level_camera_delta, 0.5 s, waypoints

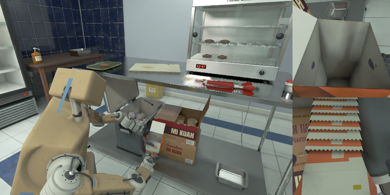R 31 836 921, 11 41 91, -95 -23 22, 126, tips 0 -75 146, 0 74 146. L 55 745 958, 81 57 -9, -22 17 -96, 80, tips 0 48 146, 0 -48 147. Camera 1171, 0 39 92, 100 0 0

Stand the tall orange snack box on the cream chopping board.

R500500500500500500500i500500500 L498497503496501493485t500473496i500546489
